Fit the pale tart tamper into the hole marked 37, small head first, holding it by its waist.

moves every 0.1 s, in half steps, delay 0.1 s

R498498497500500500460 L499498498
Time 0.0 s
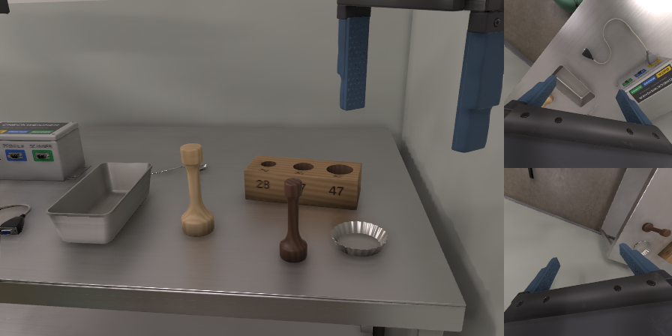C523 R524528335500600500456500590110e467491222 L393533435500600500456500590110e289495505

R496498501501500502460
R492500506504498502460
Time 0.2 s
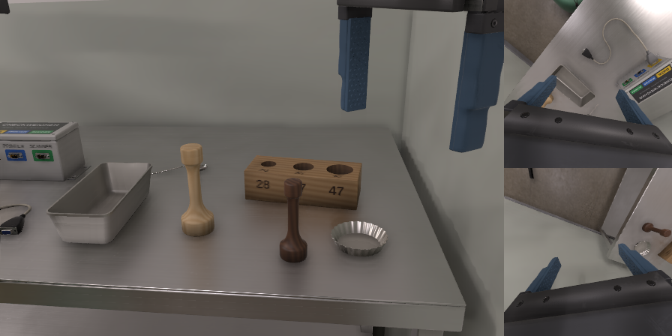C523 R524528335500600500456500590095e467491222 L393533436500600500456500590110e289495505

R480506517508494507463 L498496497
R465514530512492513500
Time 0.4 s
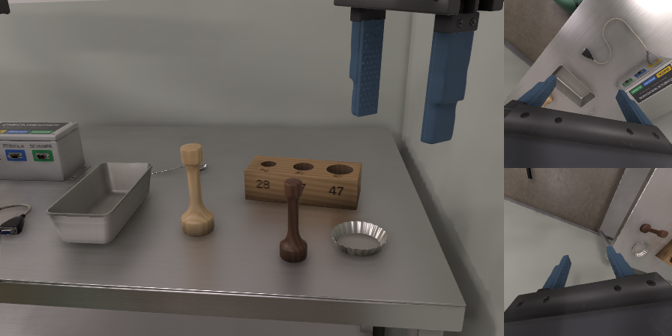C523 R523529336498600502455498589056e467492222 L393534436500600500456500590110e289495505

R448522551521488522500
R431524565528486529500
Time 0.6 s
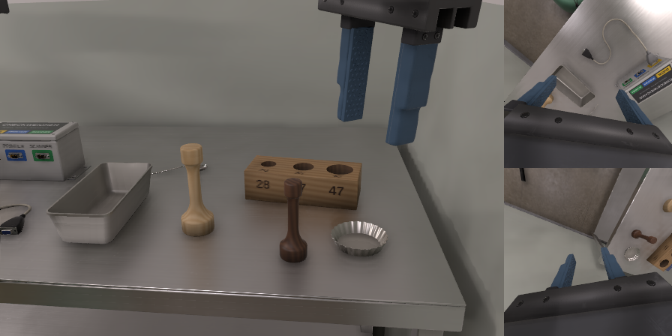C523 R517532342490599509451487586048e468496223 L393533435500600500456500590110e289495505

R413522578536486536500e509560523
R405516587541488539500e509564526 Le510500500
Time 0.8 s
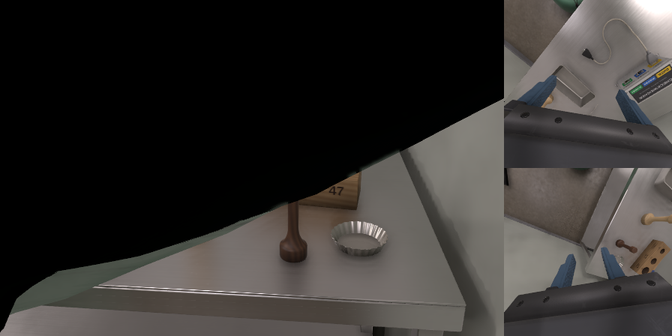C523 R510534348480596518450475583048e468499224 L393533435500600500456500590110e289495505

R400508590544492543500e506568525
R400502590543498545500
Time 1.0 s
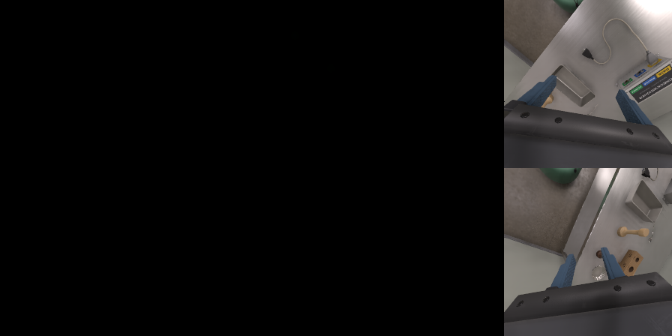C523 R500536358465589531452455575048e469504225 L393534435500600500456500590110e289494505

R404488595545506549500 L499494498
R409486596545514554500
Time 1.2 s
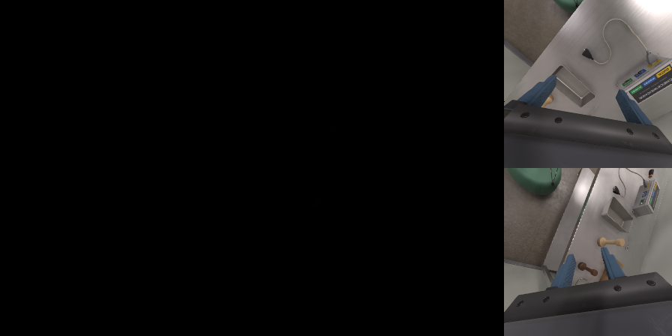C523 R489535369451575544461436566048e469512227 L393533435500600500456500590110e289495505

R424488596539526556500e494596529
R440494598532536561500e490592527
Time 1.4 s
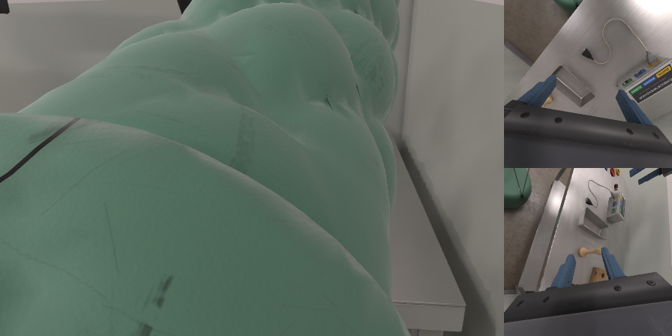C523 R480534379441557558480420557048e469522230 L393533436500600500456500590110e289495505

R461510593520546562500
R479534587508554561500
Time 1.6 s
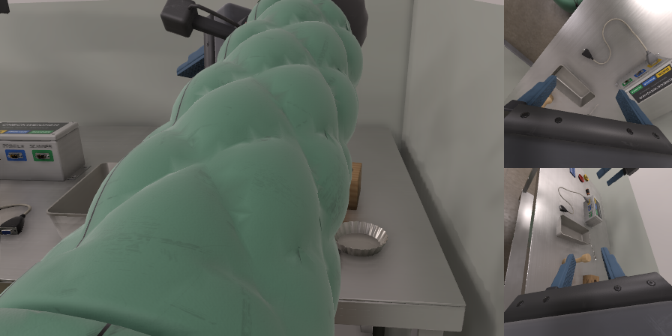C523 R474535393442533574513414549048e467535232 L393533436500600500456500590110e289494505

R491556576495558558500
R502578563486560555500e495524506
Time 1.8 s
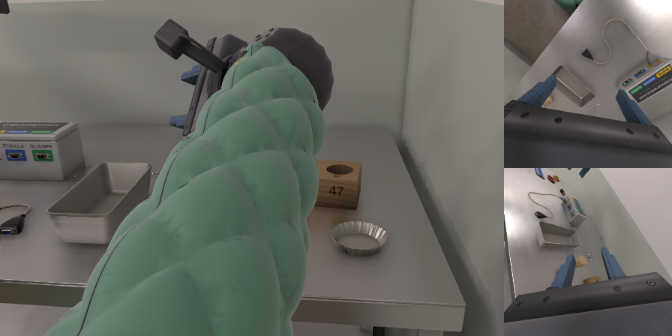C523 R473539399449524582535418546048e467539233 L393533436500600500456500590110e289494505

R507594550481560551500e502496503
R507600537478558548500e510470510
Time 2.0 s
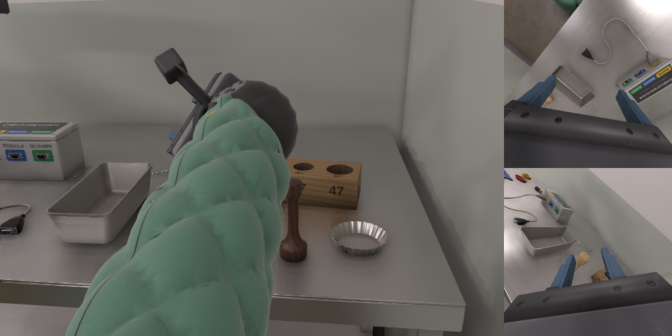C523 R474551407467521592565434538048e466540232 L393533436500600500456500590110e289494505

R506604528484558549500e516452518
R504594522494560549500
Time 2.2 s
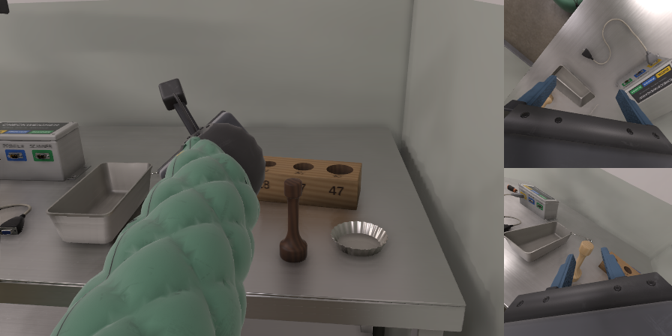C523 R474560410479523595578446531048e467537233 L393533436500600500456500590110e289494505

R497582512506560552500
R486552505521552552500
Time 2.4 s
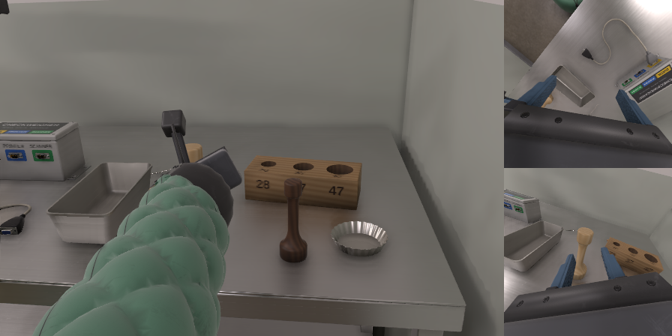C523 R474571413500519598594467506048e469530236 L393533436500600500456500590110e289494505

R477528499529538546500e472616503
R472504496532522536500e462628496
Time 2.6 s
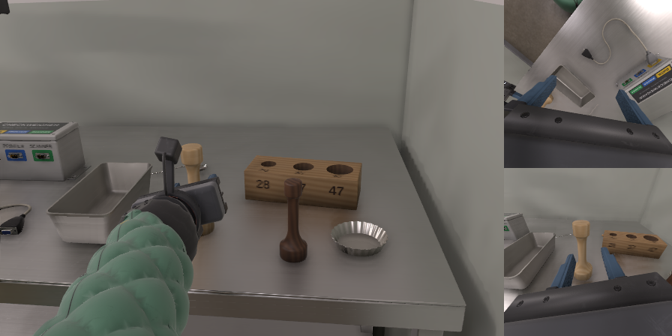C523 R472575414510513599598481493048e468535236 L393534436500600500456500590110e289494505

R472494496528512524500e465606496
R482492496518506514500
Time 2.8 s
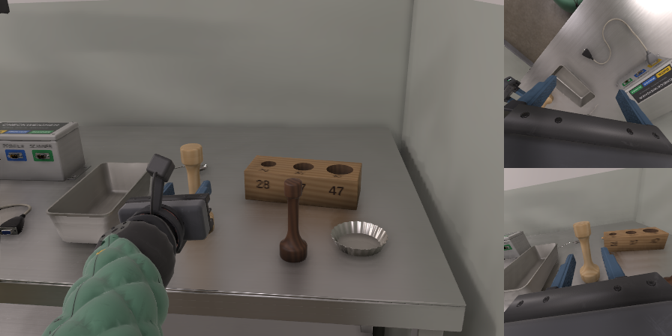C523 R469575413516503599599494485048e465547235 L393533435500600500456500590110e289494505

R489492498510502507500
hold
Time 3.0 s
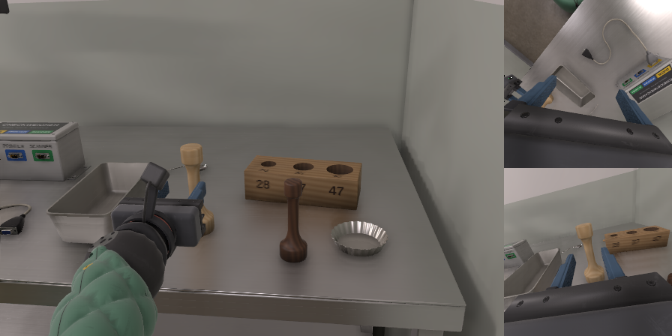C523 R468574413517498599599500483048e462555234 L393533436500600500456500590110e289494505

R498496497
hold
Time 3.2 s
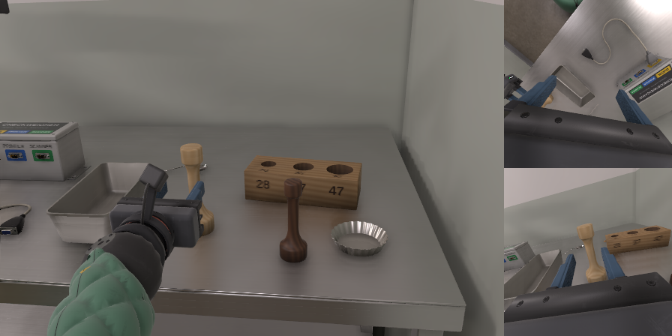C523 R468574413517498598599500483048e461556234 L393533436500600500456500590110e289494505

hold
hold
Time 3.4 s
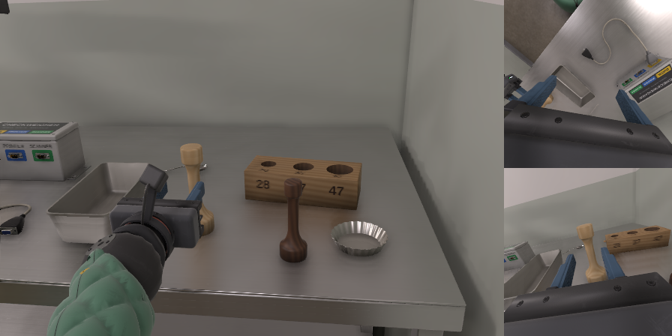C523 R468574413517498598599500483048e461556234 L393533436500600500456500590110e289494505

hold
R496494495
hold
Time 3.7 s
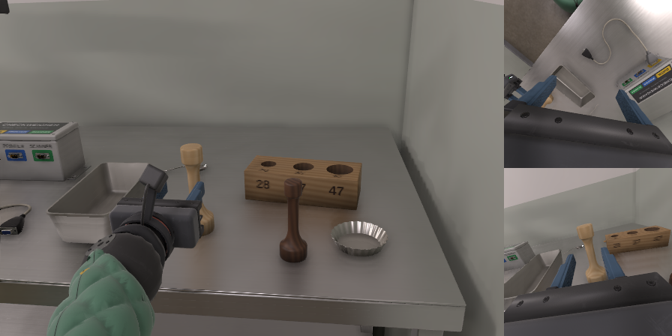C523 R468574413517498598599500483048e461556234 L393533436500600500456500590110e289494505

R498494497
hold
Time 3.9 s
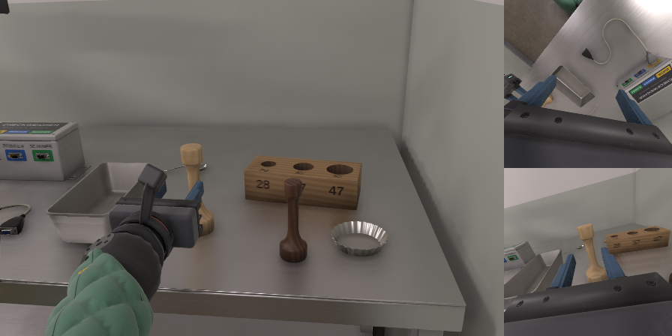C523 R467574413517498598599500483048e461556234 L393533436500600500456500590110e289494505

hold
R500502503
R501510512
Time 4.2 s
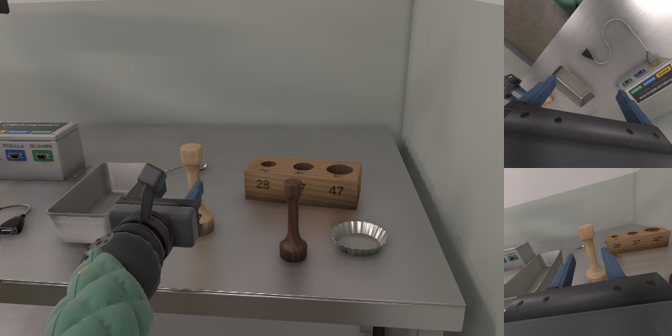C523 R467574413517498598599500483048e461556234 L393533436500600500456500590110e289494505

R506524528
R508532541
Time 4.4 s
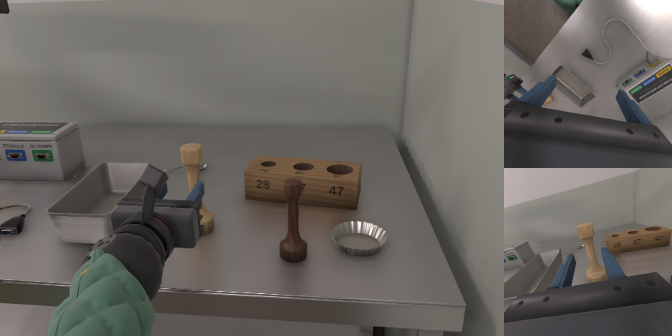C523 R468576415517498599599500483048e461559237 L393533436500600500456500590110e289494505

R509538553
R510536557
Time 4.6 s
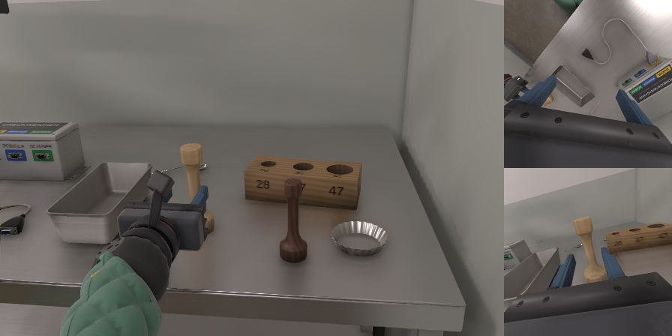C523 R469579419517498599599500483048e460562240 L393533436500600500456500590110e289494505

R510526555
R508514549
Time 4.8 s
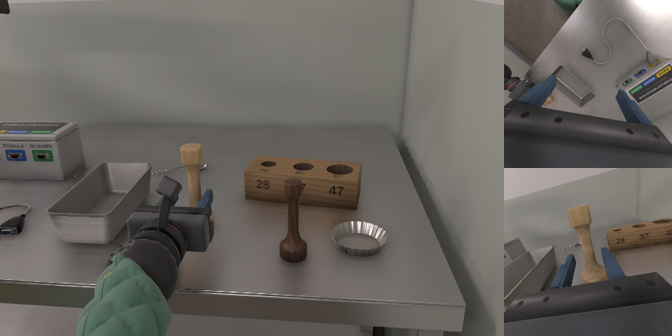C523 R470584425517498599599500483048e458567246 L393534436500600500456500590110e289494505

R504504532
R502498516
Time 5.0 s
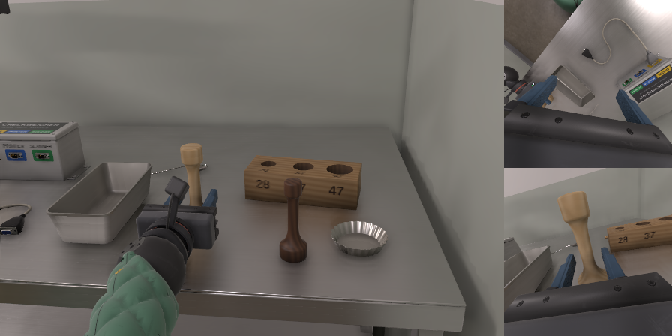C523 R471586431517498599599500483048e457570251 L393534436500600500456500590110e289494505

hold
hold
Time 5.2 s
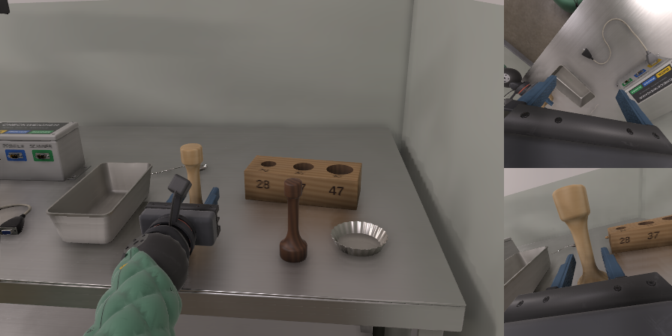C523 R471586434517498599599500483048e457570254 L393533436500600500456500590110e289494505

R499496498500502500460
R499496498500500500460
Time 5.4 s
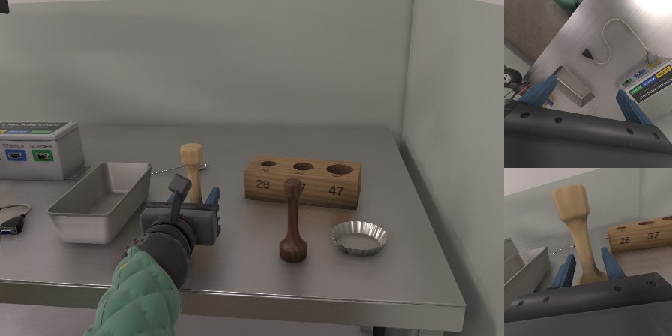C523 R471586434517498598599500483048e458570254 L393533435500600500456500590110e289494505

R499496498500500500460
R499496498500500500460
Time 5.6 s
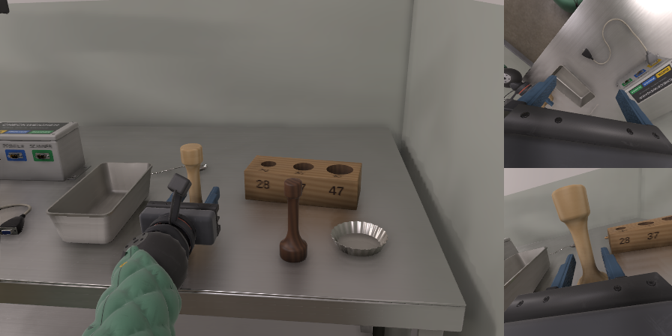C523 R471586434517498598598500483046e458570254 L393533436500600500456500590110e289494505

R499494498500500500475
hold
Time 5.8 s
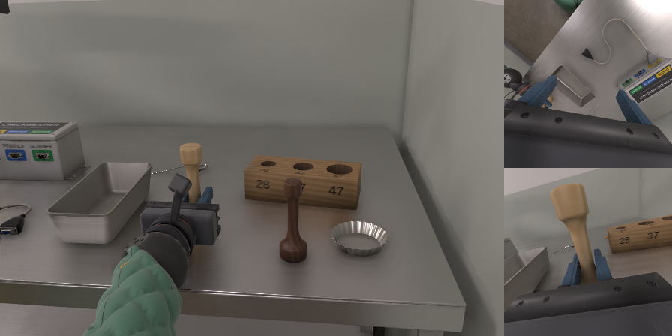C523 R471586434517498598598500483023e458569254 L393533436500600500456500590110e289494505

R498492497
R498482497
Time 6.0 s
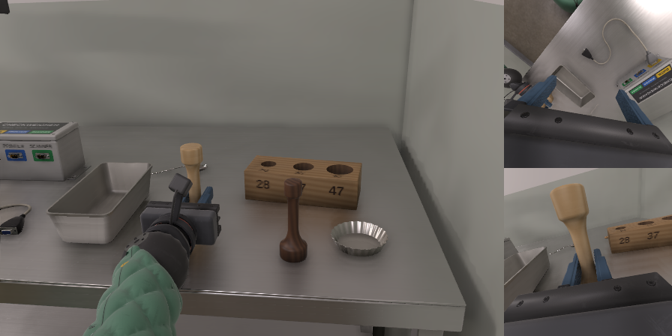C523 R472586434517498598598500483023e458569254 L393533436500600500456500590110e289494505

R499464498
R499436498
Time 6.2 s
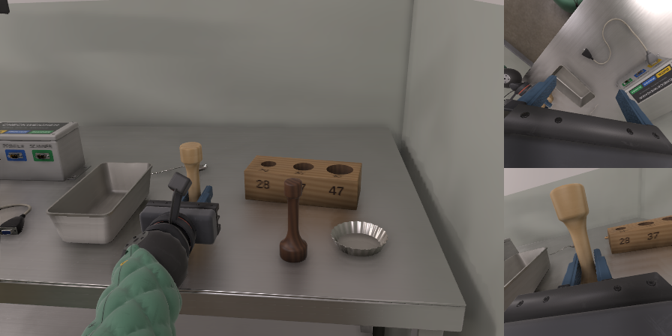C523 R472585434517498598598500483023e458568254 L393533436500600500456500590110e289494505

R498414497
R498406497
